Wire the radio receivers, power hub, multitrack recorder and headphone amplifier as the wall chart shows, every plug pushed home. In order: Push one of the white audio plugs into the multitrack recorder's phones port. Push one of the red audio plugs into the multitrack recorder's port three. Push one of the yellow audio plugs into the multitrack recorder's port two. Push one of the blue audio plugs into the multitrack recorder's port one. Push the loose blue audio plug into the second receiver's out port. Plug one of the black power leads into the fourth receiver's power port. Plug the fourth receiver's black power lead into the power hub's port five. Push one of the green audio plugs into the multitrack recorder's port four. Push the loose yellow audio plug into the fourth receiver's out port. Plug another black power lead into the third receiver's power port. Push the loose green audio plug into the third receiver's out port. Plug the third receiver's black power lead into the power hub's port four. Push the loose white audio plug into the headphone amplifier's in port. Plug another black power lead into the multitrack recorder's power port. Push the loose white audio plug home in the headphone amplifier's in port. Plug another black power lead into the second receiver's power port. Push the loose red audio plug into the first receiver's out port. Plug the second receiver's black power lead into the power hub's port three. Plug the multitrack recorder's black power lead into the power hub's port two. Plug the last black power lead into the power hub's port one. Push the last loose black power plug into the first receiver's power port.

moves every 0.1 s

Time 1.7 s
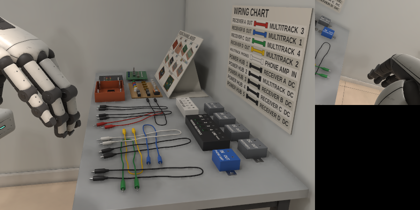C520 R440555371499600500598501479136t521485675i530648677m506649678r482650673l460647646e335455439

hold
Ri499500500m500498500
Ri497500500m500473498r500485502l500497502
Ri494500500m501437479r501441491l502469509
Ri493500499m502422446r502416458l509424494
Rm503444439r503429424l511413454
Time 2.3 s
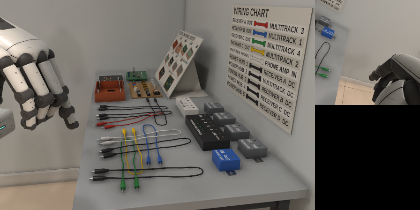C520 R440555371499600500598501479104t521484675i523646677m507573641r484574647l466589650e335455439

Rm502476456r501467433l506445432
R500500500m501495483r501494465l502484451
Rm500498491r501500492l499502479
Ri499501500m500500493r501500497l501501494
R500500503500499500500t500506501i499496500l501501495
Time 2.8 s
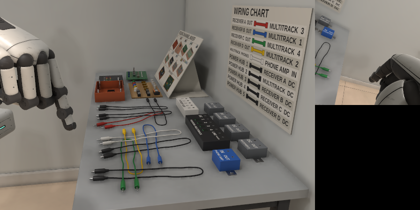C520 R440555371499600500598501479097t521484675i521644678m509561606r486557594l469555586e335455439

R502501507500497500500t500511501i500490500
R506503515501493501500t500513501i500488500
R510506525502489503500t500513500i500489500
R514508535503483504500t500512500i500488500
R516509541504477504500t500513500i500488500
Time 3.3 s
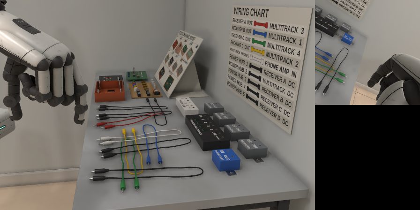C520 R445558384494600502600506501067t522504676i521624678m509562605r486557593l470555584e337455437

R518510543506474504500t500513500i500489500
R518510542506473505500t500512500i500495500
R517510541506473505500t500504500i500496500
R516509539506473505500t500503500
R516509538507472505500t500505500i500493500
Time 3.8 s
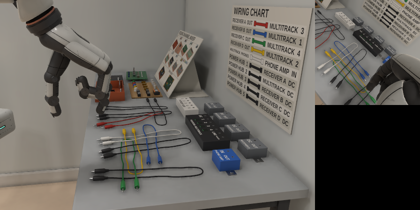C520 R454563407482598505585513552051t522516677i521615678m509562605r486557593l470555584e353457428

R516509538507472505500t501521498i502479498m500500496r500501497l500501497
R515509537506473505500t500504500i500496500m501500500r500501500l501500500
R515508538506473505500t500495500i500507500m500500501r500500501l500500501
R515508538506473506500i499513501
R515510538506473506500
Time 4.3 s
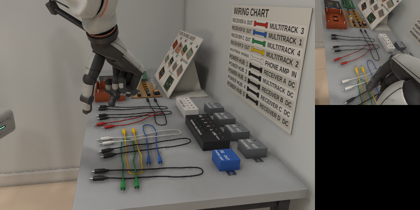C520 R461568426471596502550514586046t522520676i522613678m509562605r486557593l469556585e376464424

R515512538506473505500
R514514539506473505500l501500500
R514519538505473506500
R514526538505473506500
R511533533505474505500
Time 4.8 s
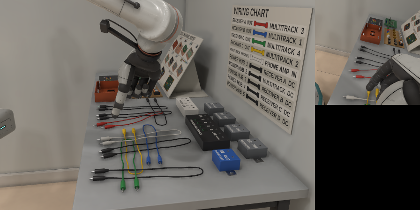C520 R469579448462592492493506600049t522518676i522614678m509562605r486557594l470556585e401482429

R506538527505476505500
R499537517504482504500
R492532507502488502500
R490522500502493501500
R493512498
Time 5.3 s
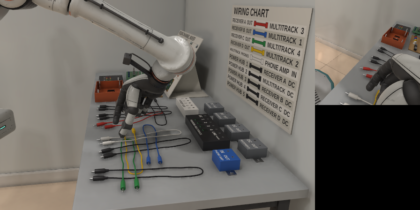C520 R468596454460591486467500594049t522518676i522614678m509562605r486557594l470556585e414497434

R497505498500500500500
R498501499
R499499499
hold
hold
hold
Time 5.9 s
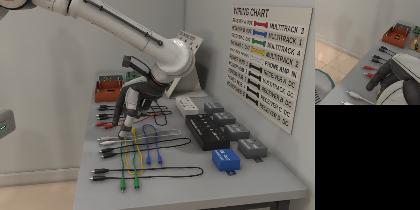C520 R467597454460591486467500594049t522518676i522614678m509562605r486557594l470556585e414497434

hold
R498498499
hold
hold
hold
R498498498499500499500
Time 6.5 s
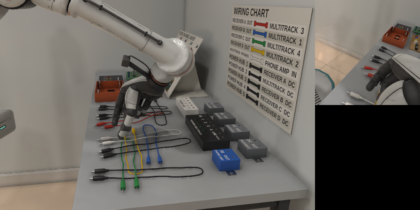C520 R467596454460591486467500594049t522518676i522614678m509562605r486557594l470556585e414497434

R495497495498500498500
R490498490496501495500
R487500486493501493500
R486500484492501492500
R487501485493500492500
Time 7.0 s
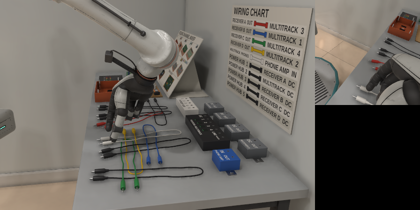C520 R462597447470592476469514594049t522518676i522614678m509562605r486557594l470556585e406487434

R491501489495500495500
R494501494497500498500
R497503497
R499506499
R499512500
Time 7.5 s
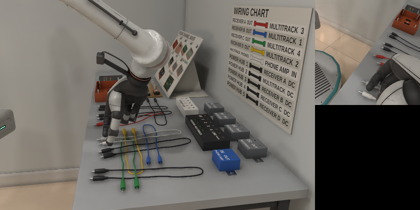C520 R460599444473592473470519593049t522518676i522614678m509562605r486557594l470556585e403483434

R498514502
R496510506
R496502511500500499500
R495498513
R495497512
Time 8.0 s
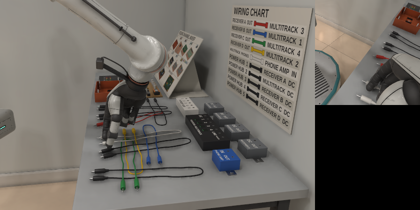C520 R459603449473592472470519593049t522518676i522614678m509562605r486557594l470556585e403484436

R496492507
R498486502t500502500i500497497
R499485500t500506494i500492487
R501490500t501511485i502488479
R507494502503500503500t501509483i502490483
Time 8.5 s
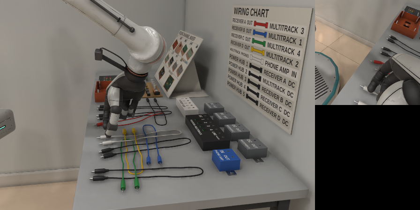C520 R459597451473592473470518594033t523528667i523602661m509562605r486557594l470556585e401481437

R513496504507500506500t500503492i502490491
R516503504509501508500t501504491i501490498
R516508504509501509500t501510494i501489499
R512508503507500507500t502512495i501493500
R507505502504500504500i501495500
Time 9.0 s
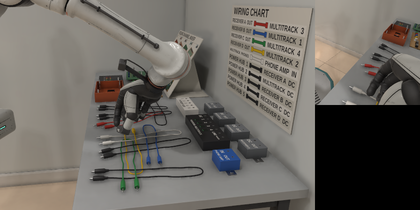C520 R466599454460591486469501595015t524539655i525589657m509562605r486557594l470556585e413496434

R502502501t500505500i500495500
Rt500507500
R499499500t500500498i500496498l500500499
Rt501510495i502487494m500500497r500501497l500500497
Rt500501500i500499500m500500501r500500501l501500500
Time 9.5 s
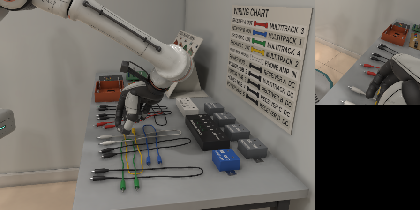C520 R467600454460591487469500595001t525548652i526579653m509561603r486557592l470556583e414498434

Rt500503502r500500501l500500501
Ri499507503
hold
Rt500501500
Rl501500500
hold
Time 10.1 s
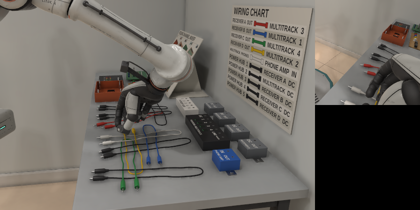C520 R467600454460591487469500595003t525548655i526585656m509562606r486557594l470556585e414498434

R496501498500501500500
R492503497500503501500
R487507495500506502500
R483512493500508503500
R485516493500508503500
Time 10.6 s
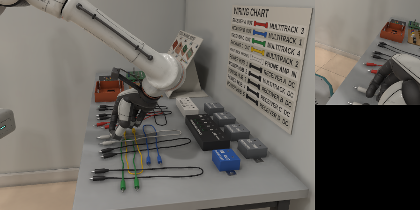C520 R461604452455589491478499598003t525549655i526585656m509562606r486557594l470556585e413496432

R490518495500507502500
R494515498
R497509499
R498503500
hold
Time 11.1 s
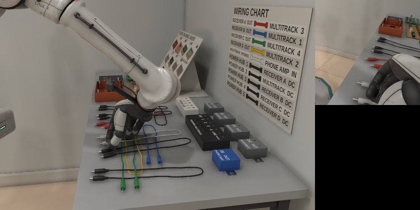C520 R459610452454588493483499599003t525549655i526585656m509562606r486557594l470556585e414497430

R499499499
hold
hold
hold
hold
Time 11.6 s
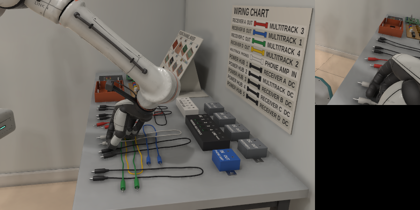C520 R459610452454588493483499599003t525549655i526585656m509562606r486557594l470556585e413497430

R499500500
R499502500
hold
hold
Rt499499500
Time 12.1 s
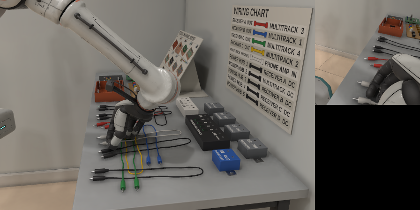C520 R459611452454588492483500599003t525549655i526585656m509562606r486557594l470556585e414497430

R499500499500500500500
hold
hold
Rt500499500
hold
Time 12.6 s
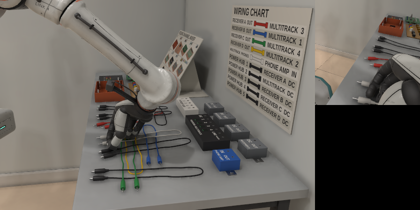C520 R459611452454588492483500599004t524548655i526585656m509562606r486557594l470556585e414497430

R498501499
R498503499
hold
hold
hold
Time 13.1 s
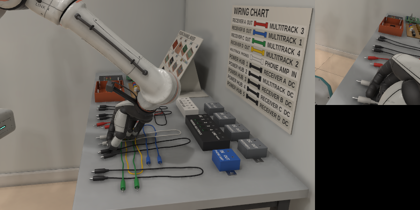C520 R459611452454588492483500599004t524548654i526585656m509562606r486557594l470556585e414497430

R498501500
hold
hold
R498500499
Rt500503500i500498500
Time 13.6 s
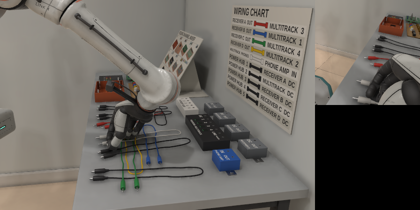C520 R459611452454588492483500598004t524548654i526585656m509562606r486557594l470556585e414497431

R499499499t500505500i500495500
hold
Rt500504500i500495500
Rt500503500i501495500
Rt500503500i501495500
